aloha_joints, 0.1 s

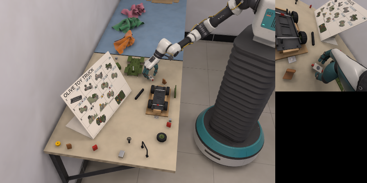R joints 6 38 85 25 -57 22, 469 -508 815, 0 1 -100, 93 -37 -1, 38, tips 15 20 124, 24 73 125, 6 73 125, -10 40 66, -21 39 60. Torso joints 381. Base. Camera 1466 233 1877, -54 -47 -70, -65 76 -1
[0.110, 0.666, 1.482, 0.435, -0.987, 0.388, 0.39, 0.015, 0.020, 0.124, 0.024, 0.073, 0.125, 0.006, 0.073, 0.125, -0.010, 0.040, 0.066, -0.021, 0.039, 0.060, 0.381, 0.000, 0.000, 0.000]

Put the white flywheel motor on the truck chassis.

[0.116, 0.641, 1.438, 0.419, -0.950, 0.366, 0.40, 0.015, 0.021, 0.124, 0.024, 0.073, 0.125, 0.006, 0.073, 0.125, -0.010, 0.040, 0.066, -0.021, 0.039, 0.060, 0.381, 0.000, 0.000, 0.000]
